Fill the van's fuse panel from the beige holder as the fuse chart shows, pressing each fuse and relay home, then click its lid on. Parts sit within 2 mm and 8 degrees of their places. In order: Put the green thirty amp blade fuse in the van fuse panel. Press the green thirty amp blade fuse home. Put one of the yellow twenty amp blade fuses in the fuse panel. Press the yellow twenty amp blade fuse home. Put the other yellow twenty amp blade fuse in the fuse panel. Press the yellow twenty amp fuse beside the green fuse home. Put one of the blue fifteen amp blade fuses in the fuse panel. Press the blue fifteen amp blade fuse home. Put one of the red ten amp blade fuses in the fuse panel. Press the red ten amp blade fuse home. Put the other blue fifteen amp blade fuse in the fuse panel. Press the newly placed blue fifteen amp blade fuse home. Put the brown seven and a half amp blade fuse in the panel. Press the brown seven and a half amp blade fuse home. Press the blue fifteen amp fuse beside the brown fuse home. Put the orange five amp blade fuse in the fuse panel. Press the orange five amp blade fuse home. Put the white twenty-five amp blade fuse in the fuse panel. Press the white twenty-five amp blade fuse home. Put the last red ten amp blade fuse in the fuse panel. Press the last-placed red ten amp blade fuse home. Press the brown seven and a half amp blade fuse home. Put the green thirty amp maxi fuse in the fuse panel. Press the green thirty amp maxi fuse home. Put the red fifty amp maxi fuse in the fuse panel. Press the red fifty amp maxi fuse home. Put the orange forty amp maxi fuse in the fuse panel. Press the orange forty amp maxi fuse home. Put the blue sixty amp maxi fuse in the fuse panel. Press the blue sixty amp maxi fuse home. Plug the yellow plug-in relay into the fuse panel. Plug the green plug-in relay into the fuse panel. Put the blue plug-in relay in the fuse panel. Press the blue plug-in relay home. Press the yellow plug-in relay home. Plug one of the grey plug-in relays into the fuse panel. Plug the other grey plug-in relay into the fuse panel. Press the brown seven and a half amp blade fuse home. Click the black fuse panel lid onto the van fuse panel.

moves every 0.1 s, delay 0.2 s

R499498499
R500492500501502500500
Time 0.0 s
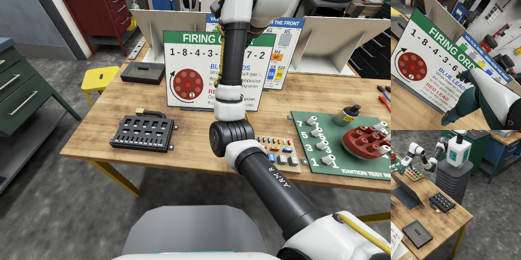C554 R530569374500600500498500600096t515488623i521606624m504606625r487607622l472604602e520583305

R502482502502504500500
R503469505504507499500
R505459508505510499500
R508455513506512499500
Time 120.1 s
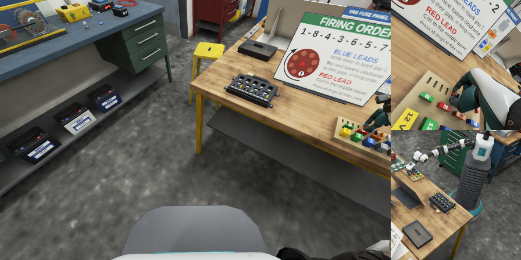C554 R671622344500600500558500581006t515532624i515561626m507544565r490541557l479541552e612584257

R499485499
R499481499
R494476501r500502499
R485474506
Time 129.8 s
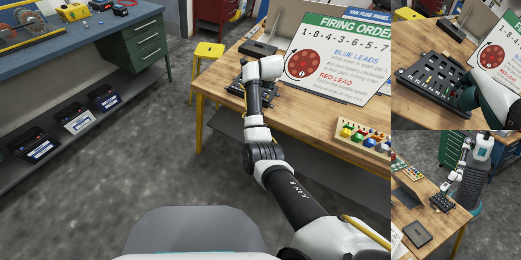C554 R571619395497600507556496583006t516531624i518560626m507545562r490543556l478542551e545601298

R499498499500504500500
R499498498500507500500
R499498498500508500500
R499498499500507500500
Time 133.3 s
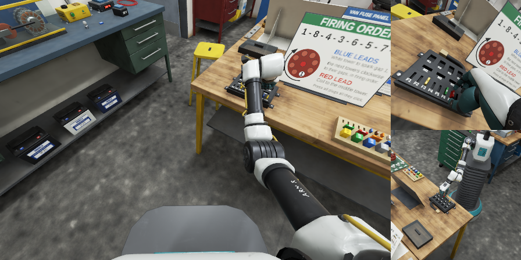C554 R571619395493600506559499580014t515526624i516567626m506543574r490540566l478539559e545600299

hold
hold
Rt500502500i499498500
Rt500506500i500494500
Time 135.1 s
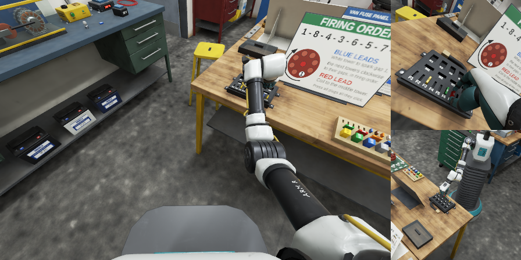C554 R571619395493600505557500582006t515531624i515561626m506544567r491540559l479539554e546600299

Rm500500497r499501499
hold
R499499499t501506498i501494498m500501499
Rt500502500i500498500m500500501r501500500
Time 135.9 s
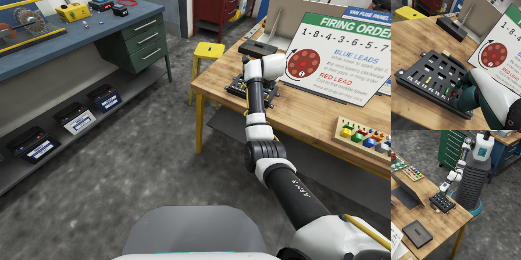C554 R571619396493600505557500582008t515530625i515562626m506544564r491541557l479541551e546599299

Rt500499500m500500502r499499504l500499502
Rm500500502l500499505
Rm500499507
Ri500500499r500500502
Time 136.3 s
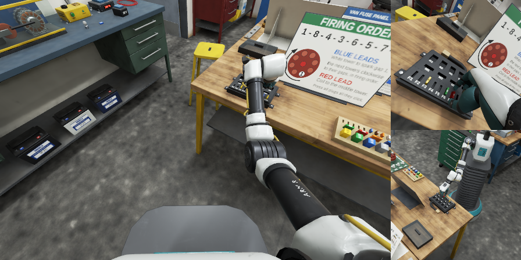C554 R571619396493600505557500582014t515526625i515567626m506544566r491540559l479540553e546599299

Rm500501504r500500502l500500502
Rm500500502r500500502
Rm500500502r500500502l500500502
Rm500500502r500500502
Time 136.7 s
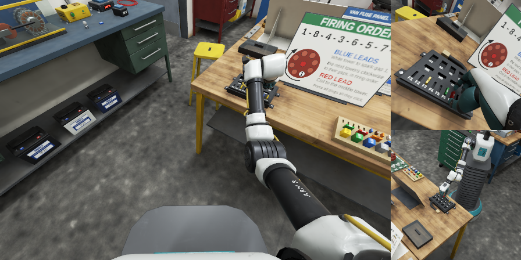C554 R571619396493600505557500582013t515527624i515567625m507543573r490540563l478539558e546599299

Rr500500502l501500502
Rt500499500r500500502
R500497498502499502500
R500497497505499507500
R502496496507500510500
R502497496507500511500
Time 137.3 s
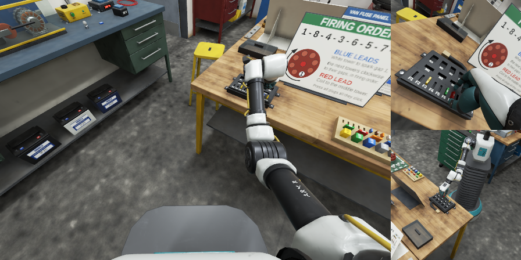C554 R571619395491599507556499583014t515526624i515567625m507543574r490540566l479539560e546600298

R501497497505500508500
R500499498503500504500
R498499499
R498501499
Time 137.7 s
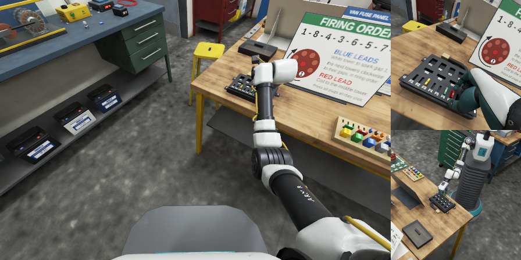C554 R571619395478596515556500583014t515526624i515567625m507543574r490540566l479539560e552604295

R499501499
hold
hold
Rt500506500i500496500
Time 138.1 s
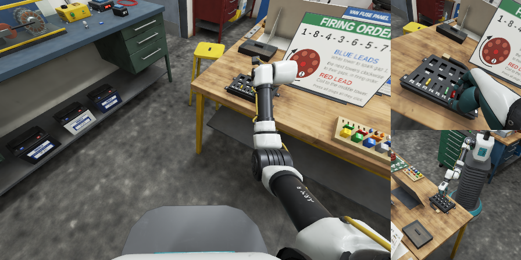C554 R571619395478596516556499583014t515526625i515567625m507543574r490540566l479539560e552604294

hold
Rt500506500i500496500
Rt500505500i500496500
Rt500505500i500496500
Rt500502499i500499500
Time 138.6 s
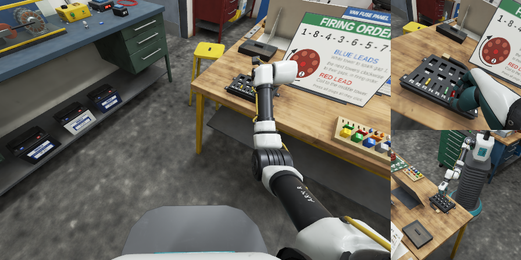C554 R571619395478596515556500583007t515531625i515563625m507543574r490540566l479539560e552604294

Rt500507497i501494498m500500499r500500499l500500499
Rt501512496i502490496m500500497r500500497l500500497
Rt501513496i502488496
Rt500509498i501492498m500500497r500500497l501500497
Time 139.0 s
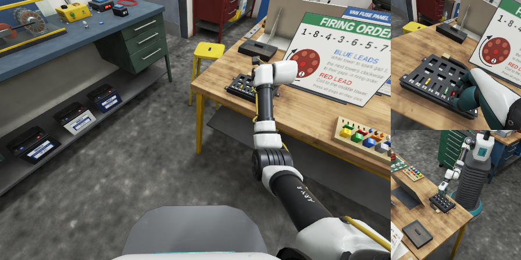C554 R571620395478596515556500583006t515532624i516562625m507544573r490540565l479539559e552604294

Rt500505499i500496499m500500497r500500497l501500498
Rm500500497l500500498
Rm500500497r500501498l500500498
Rm500500497l500501498
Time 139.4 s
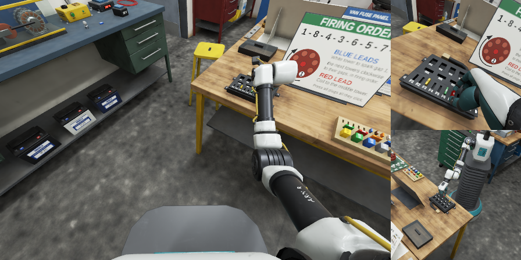C554 R571620395478596515556500583006t515533624i515563625m507544569r490540561l479540555e552604294

R499497499
R499495499r499501499
R499493499
R499491499
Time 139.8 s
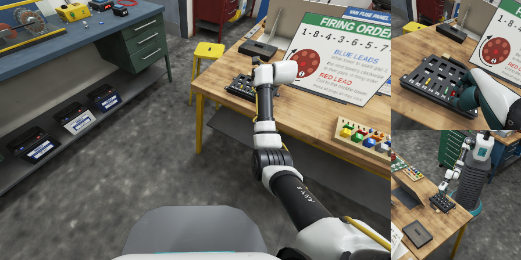C554 R571619395478596515556500583006t515532624i515563625m507544566r490541560l479541553e552604294

R498488499
R496483501
R494484502499500498500
R493489503497500495500
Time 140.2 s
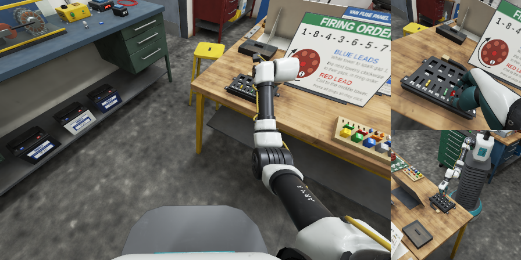C554 R571615395478596515556500583006t515532624i515563625m507544566r490541559l479541553e551603296

R491495504496500493500
R490495505496501492500
R489497505496500492500
R489496505496500492500
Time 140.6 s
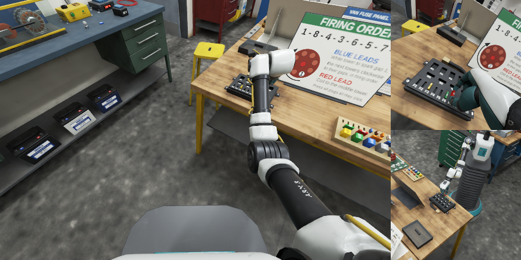C554 R568613397486598511556499583006t515532624i515563625m507544566r490541559l479541553e546599299

R488497506496500492500
R488497506497500492500
R489497505497500493500
R491497503498500495500
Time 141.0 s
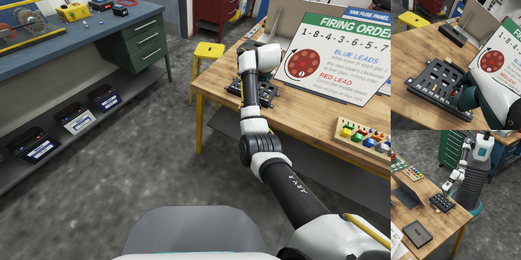C554 R565612399496600506556498583006t515532624i515563625m507544566r490541559l479541553e542595302

R495497502499500497500
hold
R499498499500500499500
hold
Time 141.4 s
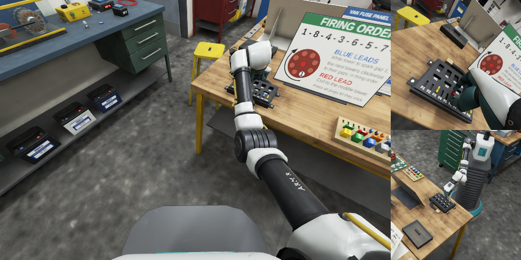C554 R563612400502600503556496583006t515532624i515563625m507544566r490541559l479541553e538592304

hold
hold
R499499499
R499503499500501501500t500509497i501491497r500501499
R500508499t501512496i502488496m500501499r500501498l500501499
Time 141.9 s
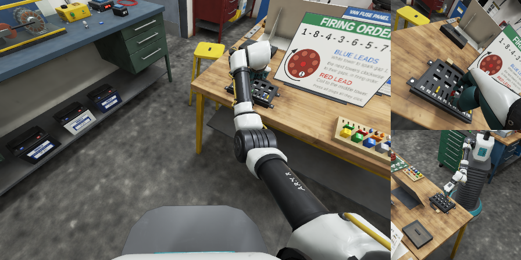C554 R563612400503600503556496583006t515532624i515563625m507544566r490541559l479541553e538592304

R500510499m500501498l500501498
R499508499r500501498
R499505499500500500500m500500498r500501498
R499503499
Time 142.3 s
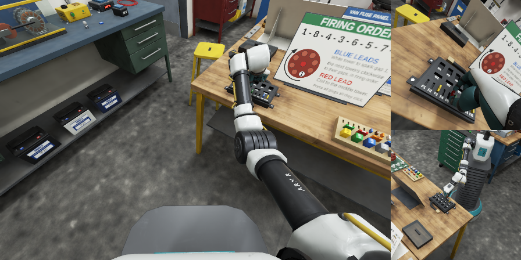C554 R563616400502600503557497582005t515533624i516562625m507545564r490542557l478542552e538593303

R499501499
hold
hold
R498499499t501513496i502487496
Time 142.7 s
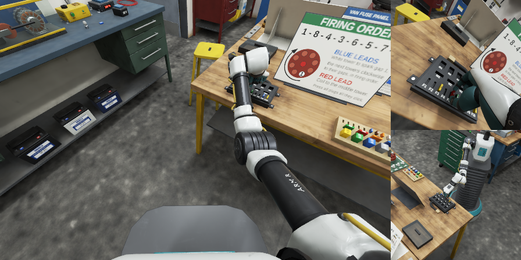C554 R563618400501600503557497582005t515533624i516562625m507545563r490543556l478542551e538594303

R498500499
R499501499
R499502499
hold
Rt502516495i503484495
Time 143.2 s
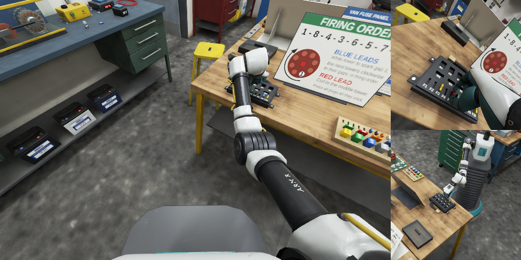C554 R562618401502600503557497582005t515533624i515562625m507545563r490543556l478542551e538594303

Rt502519493i503481493
Rt502522492i503478492
Rt503525490i504476489
R500501498t504536482i507465481
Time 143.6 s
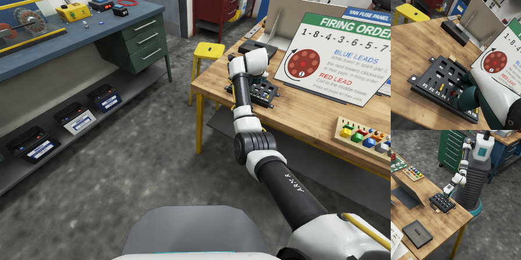C554 R562618401502600503557496582005t515533624i515562625m507545563r490543556l478542551e538594303

R500502498t505538481i507464480
R500503498
R499504498t506538480
hold
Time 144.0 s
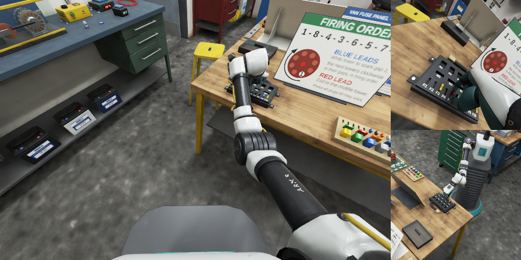C554 R563618401502600503557496582004t515534624i516561625m507545563r490543556l478542551e538594303

hold
R499505498
R499506498
R499507498
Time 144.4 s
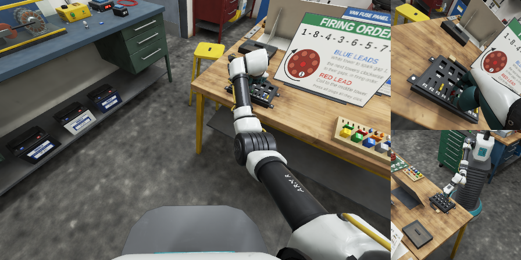C554 R563619401502600504557496582003t516534624i516561625m507545563r490543556l478542551e538594303

R499507498
hold
hold
R499508497
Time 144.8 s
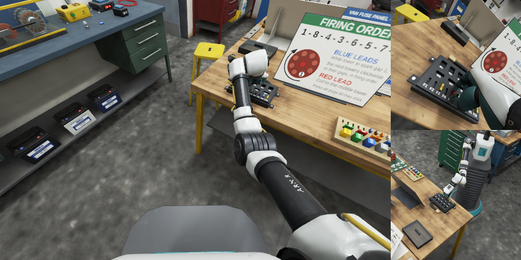C554 R563619401502600504557496582003t516534624i516561625m507545563r490543556l478542551e538594303

R499509497t505537481
R499510497
R499510497
hold
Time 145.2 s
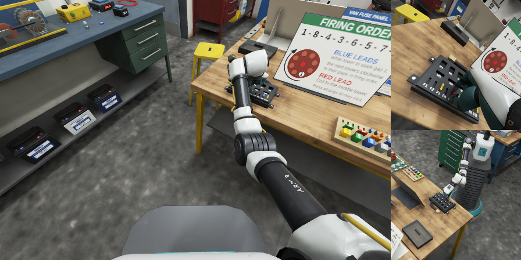C554 R563619401502600504557495582003t516534624i516561625m507545563r490543556l478542551e538595303

R499510497
hold
hold
R499511497
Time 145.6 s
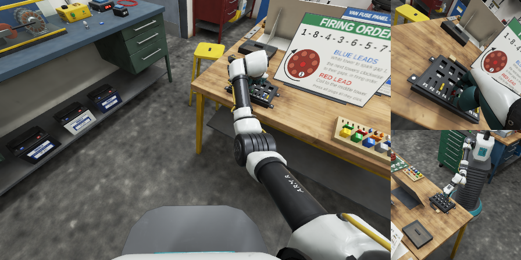C554 R563619401502600504557495582003t516535624i516561625m507545563r490543556l478542551e538595303

hold
R499512497
R499513497
hold
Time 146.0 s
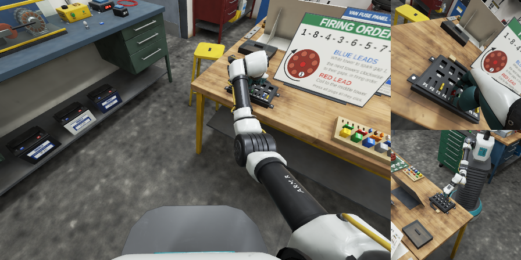C554 R563619401502600505557495582003t516535624i516561625m507545563r490543556l478542551e538595303

R499513497
hold
hold
R499509498
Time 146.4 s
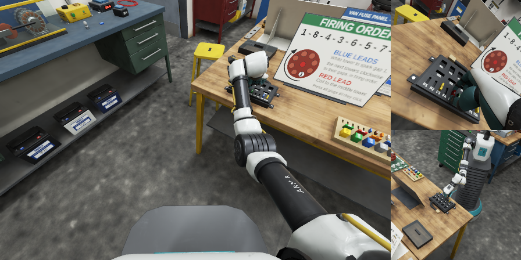C554 R563620401502600505557495582003t516535624i516561625m507545563r490543556l478542551e539595303

R498505498
R498502499
R498499499
hold
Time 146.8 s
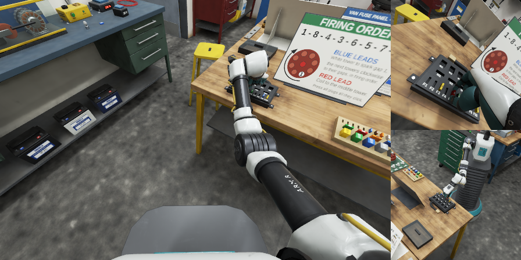C554 R563619401502600504557496582003t516534624i516561625m507545563r490543556l478542551e538594303

R499499498t505538480i507464480
hold
hold
Rt502521492i503480492
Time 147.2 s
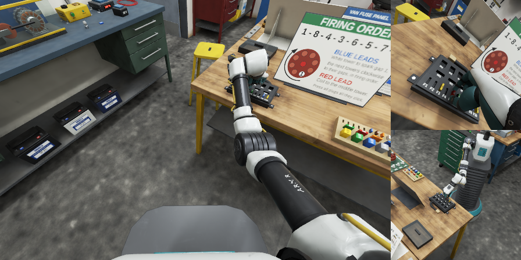C554 R563619401502600503557497582003t515534624i516561625m507545563r490543556l478542551e538594302

Rt501500500i501500500
Rt500498500i500502500
Rt500496500i500503500
Rt500496500i500503500
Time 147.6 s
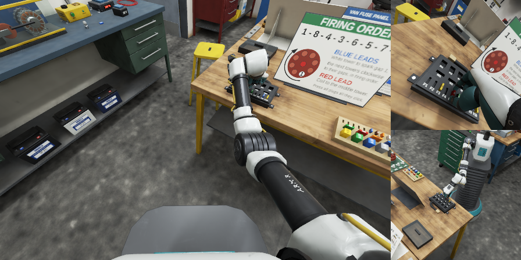C554 R563619400502600503557497582006t515533624i516564625m507545563r490543556l478542551e538594302

hold
R499496499t500497500m500500501r500500501
R499494499t500497500i500498500l500500501
R499491500i500499500m500499505r500499502
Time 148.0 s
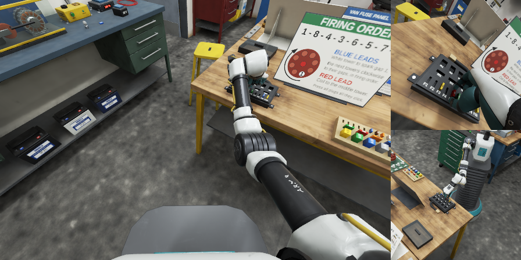C554 R562619400501600503557497582012t515529624i516567625m507545563r490543556l478542551e538594302

R499489500501500499500m500498507r500497504l501498505
R499489500i500501500m499499507r500497504l500499504
R499492499501500499500r500499503
R499494499m500501504r500500502l500500502
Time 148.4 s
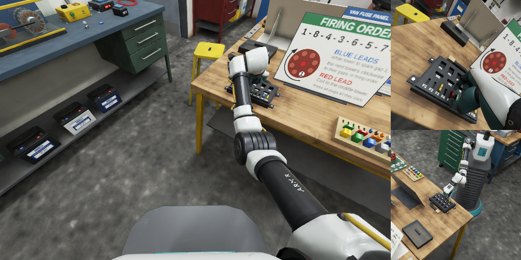C554 R562616401502600504557496582012t515527624i516566625m507543570r490540560l478540555e538593303

R499497499m500500502r500500502
Ri499500500m500500502r500500502l500500502
Rt500503500i500496500r500500504l501499503
Ri500496500
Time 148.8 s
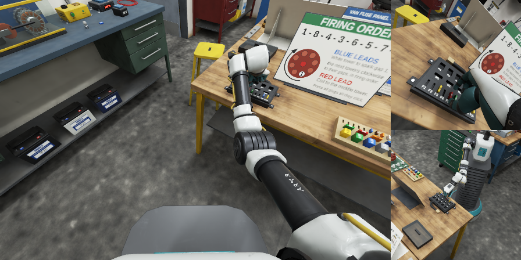C554 R562615401503600504557495582013t515527624i516567625m506543573r490540563l478540557e538593303

Ri500496500m500501501
Rt500503500i500496500
Ri500496500
Rt500503500i501495500
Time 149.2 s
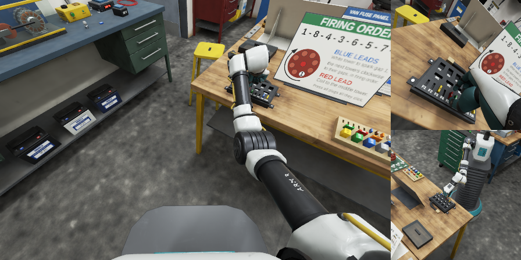C554 R562615401503600504557495582008t515530624i515563625m506543574r490540566l479539560e538593303

Rt500503500i501495500
Ri500496500
Rt500503500
Rt500503501
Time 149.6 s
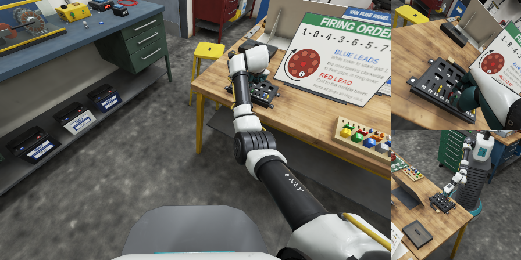C554 R562615401503600504557495582002t515533624i516557625m506544574r490540566l479539560e538593303

hold
Rt500502499i501496499
Rt501513495i503486495m500500498r500501498l500500498
Rt499501500i500501500m500499500r500501500l500500499
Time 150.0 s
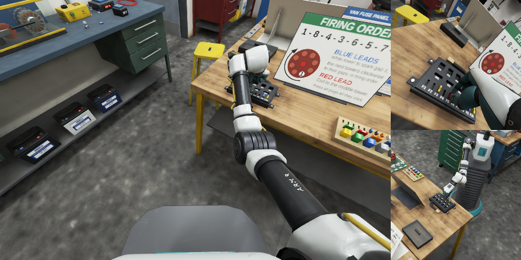C554 R562615401503600504557495582000t516536625i516556625m506544574r490540566l479539560e538593303

Rt499499501m500500501l500500501
Rm500500501r500500501l500500501
hold
hold
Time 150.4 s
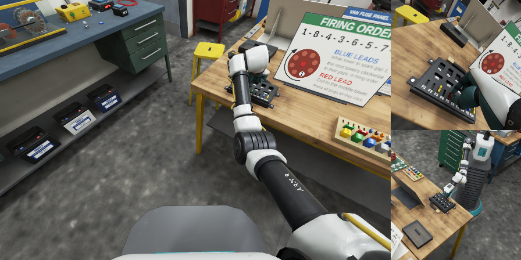C554 R562615401503600504557495582000t515538624i517555625m506543574r490541566l479539560e538593303

R499500499
R499502499
R499504498
R500505498
R500507498
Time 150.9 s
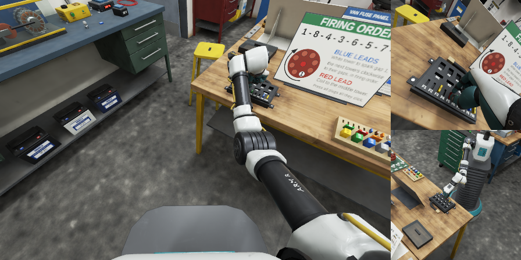C554 R562616401503600504557495582000t515538624i516556625m506544574r490541566l479539560e538593303

R500510498
R499513498
R500516498
R500516498t501505499i501495499m500500499r500500499
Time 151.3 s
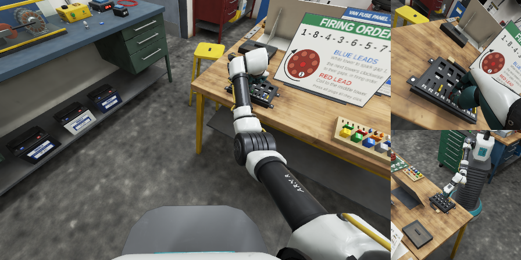C554 R563617402503600505557494582000t515538624i516556625m506544574r490541566l479539560e538594303

R500516497t501513496i502488496m500500497r500500497l500500497
Rt502519492i503480491l501500497
Rt502518493i503482492m500500497r500500497
Rt501514495i501485494m500500497r500500497l501501497
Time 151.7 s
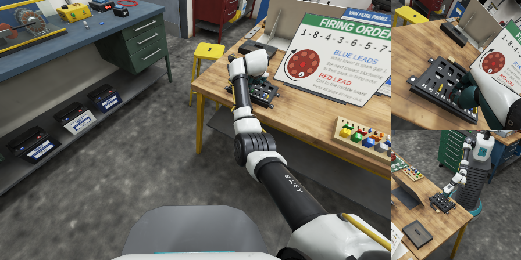C554 R563618402503600506557494582000t515540624i517556626m506544573r490541564l478539558e538595303

R498511499t500511496i498488495m500500497
R499508499t501509497i500489496m500500497r500500497l500500498
R499504499t502507497i501491496r500500499
R499499499t502499499i500499498m500500502r500500502l501500502
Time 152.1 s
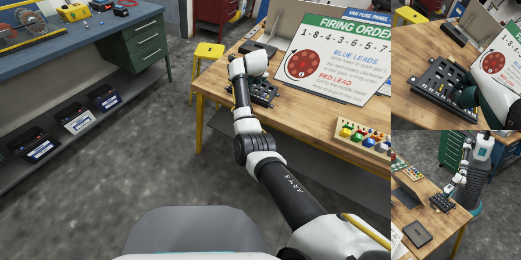C554 R563618402503600505557494582000t514540624i517556625m506544568r490541561l479540555e538594303

R499491499t501490501i498509500m500501504r500500504l500500503
R499479498t501487501i498512500m500501504l500500503
R506469494t500488501m500500502l500500503
R519468487t500494500m500500502r500500502l500500502
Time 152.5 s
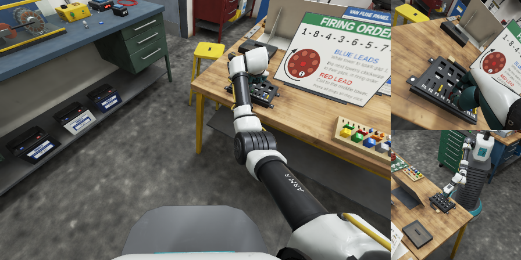C554 R563615401502600504557496582006t515532624i516562625m506545571r490540564l479540557e538593303

R534474480
R544481475m500500501
R548487473m500499501
R549490473499500500500
